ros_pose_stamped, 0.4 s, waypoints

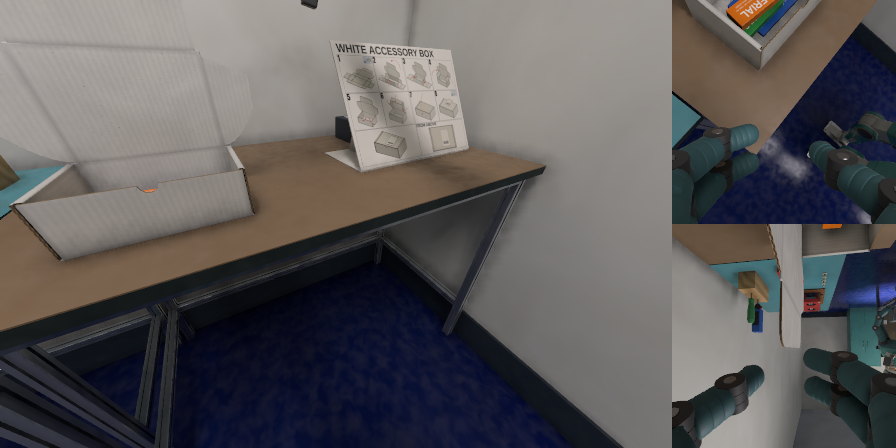R 674 -111 1125, 17 92 -36, -99 16 -6, 28, tips 0 -23 145, 12 22 147, -12 22 146. L 431 266 1001, 13 -42 -90, -80 -57 16, 36, tips 0 27 146, 12 -26 146, -12 -26 146. Base. Head -28 33. Camera 182 -42 993, 74 -39 -55, -47 -88 0
right_pose: {position: {x: 0.6738, y: -0.1107, z: 1.1252}, orientation: {x: -0.546, y: 0.617, z: 0.349, w: 0.446}}
right_gripper: {position: 0.0284}
right_thumb: {thumb_x: 0.0000, thumb_y: -0.0232, thumb_z: 0.1451}
right_index: {index_x: 0.0115, index_y: 0.0223, index_z: 0.1467}
right_middle: {middle_x: -0.0115, middle_y: 0.0224, middle_z: 0.1463}
left_pose: {position: {x: 0.4307, y: 0.2657, z: 1.0014}, orientation: {x: 0.873, y: -0.430, z: 0.156, w: 0.166}}
left_gripper: {position: 0.0364}
left_thumb: {thumb_x: 0.0000, thumb_y: 0.0273, thumb_z: 0.1455}
left_index: {index_x: 0.0115, index_y: -0.0263, index_z: 0.1464}
left_middle: {middle_x: -0.0115, middle_y: -0.0260, middle_z: 0.1463}
base: {forward: 0.0000, left: 0.0000, turn_left: 0.000}
head: {pan: -0.489, tilt: 0.577}

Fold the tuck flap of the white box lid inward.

right_pose: {position: {x: 0.6708, y: -0.1107, z: 1.1014}, orientation: {x: -0.547, y: 0.613, z: 0.346, w: 0.452}}
right_gripper: {position: 0.0282}
right_thumb: {thumb_x: 0.0000, thumb_y: -0.0234, thumb_z: 0.1451}
right_index: {index_x: 0.0115, index_y: 0.0223, index_z: 0.1465}
right_middle: {middle_x: -0.0115, middle_y: 0.0223, middle_z: 0.1460}
left_pose: {position: {x: 0.4302, y: 0.2665, z: 0.9731}, orientation: {x: 0.872, y: -0.431, z: 0.162, w: 0.162}}
left_gripper: {position: 0.0365}
left_thumb: {thumb_x: 0.0000, thumb_y: 0.0274, thumb_z: 0.1455}
left_index: {index_x: 0.0115, index_y: -0.0264, index_z: 0.1464}
left_middle: {middle_x: -0.0115, middle_y: -0.0261, middle_z: 0.1462}
base: {forward: -0.0001, left: 0.0000, turn_left: 0.000}
head: {pan: -0.488, tilt: 0.577}
